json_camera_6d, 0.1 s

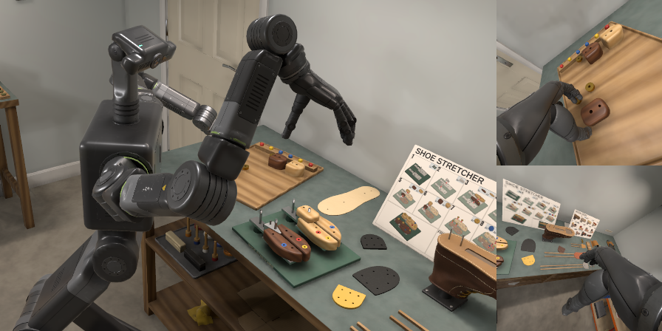R 134 -62 1069, -6 88 47, 100 2 7, 96, tips 15 -12 123, 21 106 124, 4 106 125, -13 107 122, -28 104 102. L -85 -24 2062, -6 88 46, -65 32 -69, 61, tips 15 -9 124, 24 -85 125, 6 -85 125, -10 -40 66, -21 -39 60. Base. Camera 1022, 6 -88 -47
{"right": {"position": [0.134, -0.062, 1.069], "rotation": [-0.053, -0.473, 0.879, 0.997, 0.024, 0.073], "gripper": 0.096, "thumb": [0.015, -0.012, 0.123], "index": [0.021, 0.106, 0.124], "middle": [0.004, 0.106, 0.125], "ring": [-0.013, 0.107, 0.122], "little": [-0.028, 0.104, 0.102]}, "left": {"position": [-0.085, -0.024, 2.062], "rotation": [0.759, 0.342, -0.553, -0.648, 0.318, -0.692], "gripper": 0.061, "thumb": [0.015, -0.009, 0.124], "index": [0.024, -0.085, 0.125], "middle": [0.006, -0.085, 0.125], "ring": [-0.010, -0.040, 0.066], "little": [-0.021, -0.039, 0.060]}, "base": [0.000, 0.000, 0.000]}

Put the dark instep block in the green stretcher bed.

{"right": {"position": [0.133, -0.062, 1.069], "rotation": [-0.053, -0.474, 0.879, 0.997, 0.025, 0.073], "gripper": 0.096, "thumb": [0.015, -0.012, 0.123], "index": [0.021, 0.106, 0.124], "middle": [0.004, 0.106, 0.125], "ring": [-0.013, 0.107, 0.122], "little": [-0.028, 0.104, 0.102]}, "left": {"position": [-0.080, -0.017, 2.062], "rotation": [0.770, 0.339, -0.540, -0.635, 0.325, -0.701], "gripper": 0.061, "thumb": [0.015, -0.009, 0.124], "index": [0.024, -0.085, 0.125], "middle": [0.006, -0.085, 0.125], "ring": [-0.010, -0.040, 0.066], "little": [-0.021, -0.039, 0.060]}, "base": [0.000, 0.000, 0.000]}
